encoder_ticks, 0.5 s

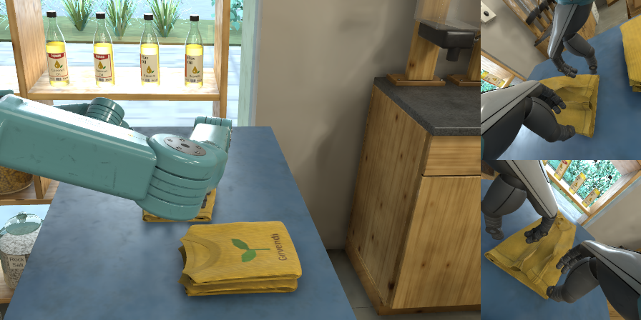R joints 73 44 -83 87 77 -42 -6, 560 -170 853, 0 2 -100, 68 74 1, 38, tips 15 20 124, 21 74 126, 4 73 125. L joints 52 -9 -67 82 1 -98 73, 481 -86 855, 0 1 -100, -99 -15 0, 37, tips 15 -21 125, 22 -73 126, 4 -73 125. Torso joints 301. Base. Camera -63 -883 1417, 64 62 -45, 71 -70 5
2881,2545,1108,3036,2928,1569,1983,38,15,20,124,21,74,126,4,73,125,2635,1950,1289,2982,2064,934,2884,37,15,-21,125,22,-73,126,4,-73,125,301,0,0,2048

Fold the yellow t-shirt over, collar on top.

2864,2526,1123,2970,3056,1561,1750,38,15,19,124,21,73,126,4,73,125,2652,1910,1233,2915,2061,917,3002,37,15,-21,125,21,-73,125,4,-73,125,301,0,0,2048
